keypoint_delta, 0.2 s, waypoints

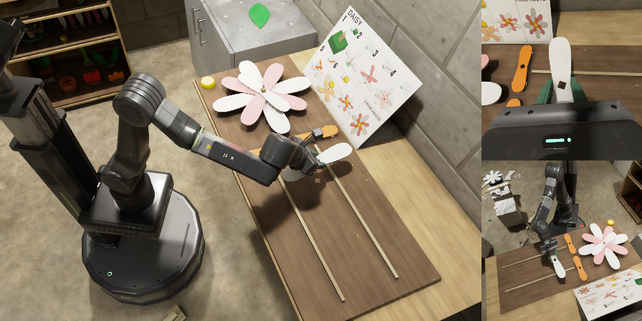R 238 934 634, 62 71 33, 47 0 -88, 35. Base. Camera 1873, 0 83 56, 100 -1 0

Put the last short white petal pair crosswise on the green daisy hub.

R479494553519500465485500525 B501500500
